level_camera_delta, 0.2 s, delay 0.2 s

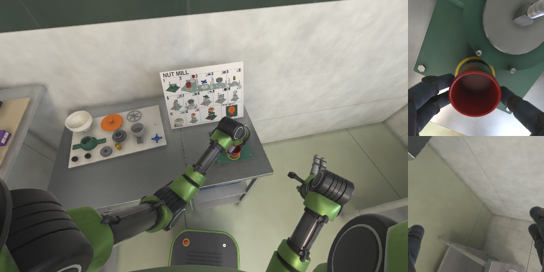R 413 672 258, 42 62 66, 34 -78 52, 126, tips 0 -75 146, 12 74 147, -12 74 147. L 152 757 417, -1 100 -1, 84 1 55, 49, tips 0 33 145, 12 -33 146, -12 -33 146. Base. Camera 813, 0 84 55, 100 0 0

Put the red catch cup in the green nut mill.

R500500500t500500500i500500500m500500500 L500512500500500500485t500490498i500510498m500508498 B500500500
